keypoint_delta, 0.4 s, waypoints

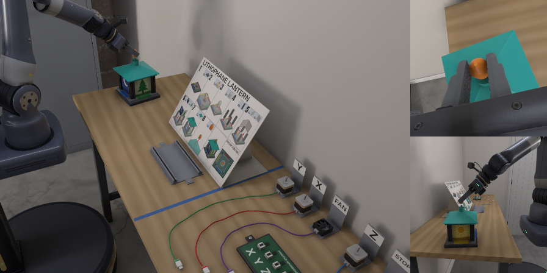R -267 644 1449, 62 70 37, 52 0 -86, 22. Base. Camera 850, 3 59 80, 100 -5 0

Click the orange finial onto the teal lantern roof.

R498512500508496493498496509 B500500500
